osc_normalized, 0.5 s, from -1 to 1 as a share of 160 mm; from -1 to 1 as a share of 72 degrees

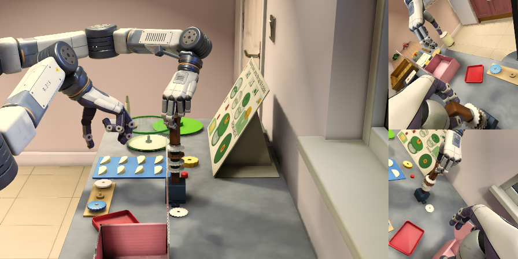R 448 -126 266, 0 0 -100, 91 42 0, 58, tips 15 10 124, 24 83 126, 6 83 125, -10 40 66, -21 39 60. L 599 101 229, 0 1 -100, 43 90 1, 18, tips 15 -30 124, 23 -63 125, 6 -63 125, -10 -41 57, -21 -40 52. Base. Camera 622 -1368 736, 2 94 -34, 100 -2 0

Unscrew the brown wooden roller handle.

[0.000, 0.000, 0.000, 0.000, 0.000, 0.000, -0.22, 0.000, 0.000, 0.000, 0.000, 0.000, 0.000, 0.000, 0.000, 0.000, 0.000, 0.000, 0.000, 0.000, 0.000, 0.000, 0.003, 0.000, 0.000, 0.000, -0.004, 0.703, 0.93, -0.006, 0.003, 0.001, 0.000, 0.000, 0.000, 0.000, 0.000, 0.000, -0.007, -0.016, -0.012, -0.003, -0.007, -0.003, 0.000, 0.000, 0.000]
